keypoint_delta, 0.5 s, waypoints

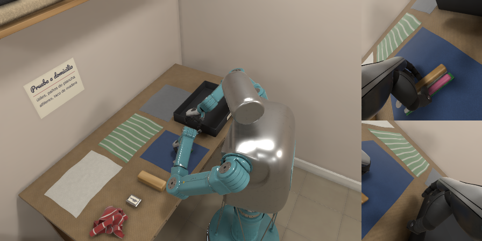R 9 1113 1170, 0 100 0, -83 0 56, 48, tips 15 4 123, 15 90 124, 6 44 74. L -54 1192 1004, 18 97 -13, 81 -22 -55, 9, tips 18 -30 107, 18 -62 108, 7 -45 65. Base. Camera 2006, -4 68 74, 100 6 0

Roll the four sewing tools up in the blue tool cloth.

R500500500500500500500500500t500501500i500500500m500500500 L500500500504499497496501503t500503500i499496500m500500502
